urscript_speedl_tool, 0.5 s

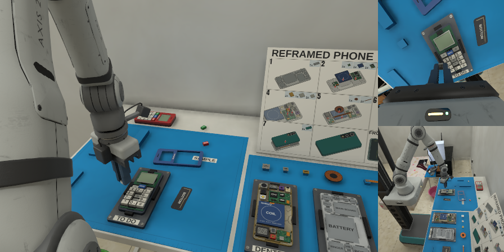R -182 457 499, 0 100 0, 78 0 -63, 11. Camera 518, -3 54 84, 100 6 0

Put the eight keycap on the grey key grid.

speedl(in_tool([-0.005, 0.046, 0.004, 0.00, 0.00, 1.62]), a=5)
rq_move(237)
